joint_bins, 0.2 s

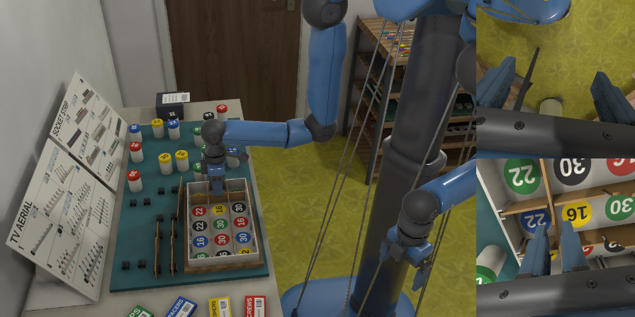R joints 28 -9 110 0 -100 2, 344 -356 78, 0 0 -100, 50 87 0, 18. L joints -3 -45 138 0 -93 0, 169 211 117, 0 0 -100, 5 100 0, 94. Torso joints 831. Base. Camera 885 564 1042, -44 -65 -62, -81 58 -3

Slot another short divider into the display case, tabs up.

128 132 137 128 115 119 58 128 128 128 128 128 128 255 128 128 128 128
